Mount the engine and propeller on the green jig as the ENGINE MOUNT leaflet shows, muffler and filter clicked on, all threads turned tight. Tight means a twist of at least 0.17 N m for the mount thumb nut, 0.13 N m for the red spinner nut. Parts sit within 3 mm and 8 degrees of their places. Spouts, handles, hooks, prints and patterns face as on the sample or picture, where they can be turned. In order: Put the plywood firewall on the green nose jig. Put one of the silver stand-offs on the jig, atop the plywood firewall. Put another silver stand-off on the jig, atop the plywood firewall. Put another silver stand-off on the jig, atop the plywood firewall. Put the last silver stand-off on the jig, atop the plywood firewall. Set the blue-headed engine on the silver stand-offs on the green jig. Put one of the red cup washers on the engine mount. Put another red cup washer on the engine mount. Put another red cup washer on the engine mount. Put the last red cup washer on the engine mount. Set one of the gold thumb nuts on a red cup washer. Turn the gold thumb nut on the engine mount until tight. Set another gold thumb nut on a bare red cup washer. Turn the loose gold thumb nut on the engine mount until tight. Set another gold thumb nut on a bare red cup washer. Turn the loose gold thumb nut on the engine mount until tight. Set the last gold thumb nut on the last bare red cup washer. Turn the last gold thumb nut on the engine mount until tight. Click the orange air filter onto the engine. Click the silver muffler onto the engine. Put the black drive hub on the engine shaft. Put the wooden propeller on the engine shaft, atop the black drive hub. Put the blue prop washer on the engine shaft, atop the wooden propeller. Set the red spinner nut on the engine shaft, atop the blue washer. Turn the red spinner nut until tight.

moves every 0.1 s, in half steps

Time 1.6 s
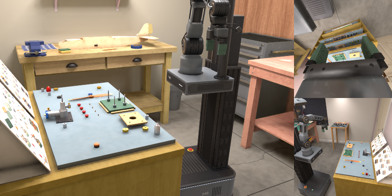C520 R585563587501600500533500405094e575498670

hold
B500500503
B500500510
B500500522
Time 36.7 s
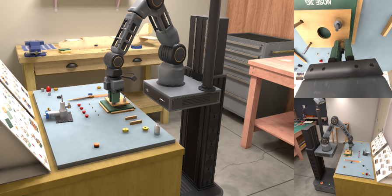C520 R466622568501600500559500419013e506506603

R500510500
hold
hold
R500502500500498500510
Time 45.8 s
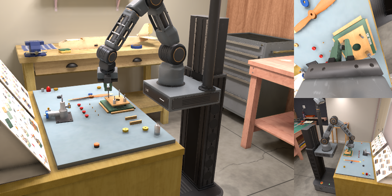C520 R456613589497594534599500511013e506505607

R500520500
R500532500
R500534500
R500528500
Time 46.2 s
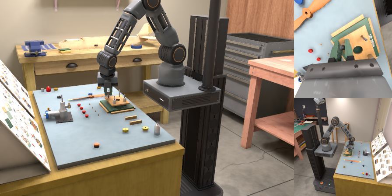C520 R456619589497594534599499511013e503507605

R500522500
R500518500
R500510500
hold
hold
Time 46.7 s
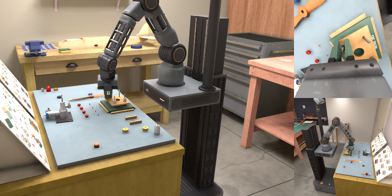C520 R456622589497594534599500511013e501509603

R500502500500500500510
R500502500500500500508
hold
hold
hold
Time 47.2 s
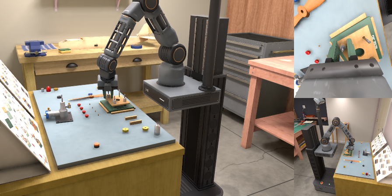C520 R456623589497594534599500511022e501509603

hold
R500492500500502500500
R501480501500504500500
R496462510500512500500
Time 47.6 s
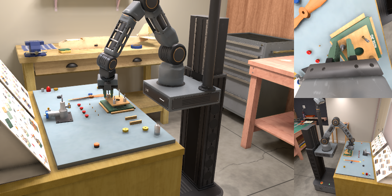C520 R456621589497594534600500509021e502508604

R486444523501524501500
R478444534503542500507
R474464544503562500500
R473482543503572500500
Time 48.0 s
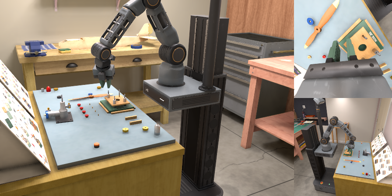C520 R452610596507593535598500479021e503506610

R478494537503576497500
R485500527503574497500
R489500517501574499500
R493500507501574499500
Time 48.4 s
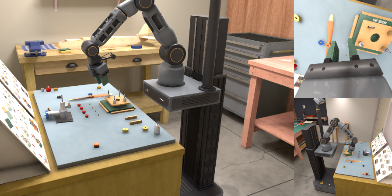C520 R448609602527593526571499429028e496509613

R493500502503574497500
R490500496503574497500
R486500489501574499500
R481500485500574497500
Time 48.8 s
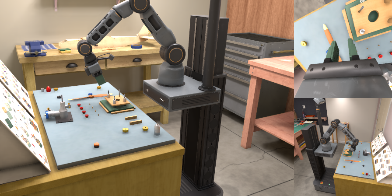C520 R446609601539592509522500402028e491511616

R474500484500574497500
R469500484500576497500
R463500481497574497500
R454500481497574497500
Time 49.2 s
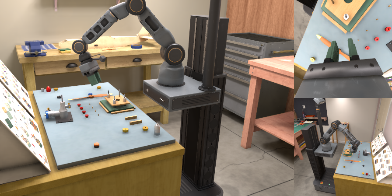C520 R439609597540591485466499406028e487514619

R446500484499574499500
R439500488499576499500
R435500493497574497500
R426500499496574499500
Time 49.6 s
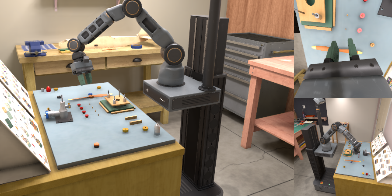C520 R426609594527589464421500439028e483517622

R419500506497574500500
R414498512497574500500
R408500520497576500500
R404500530497576500500
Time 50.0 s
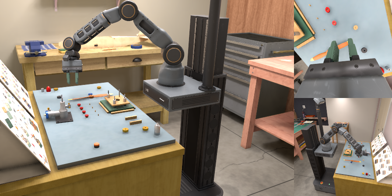C520 R408609596505588453400500491028e478521625

R400500540499574501500
R399500547497572503500
R401500554497568503500
R405500561499564501500
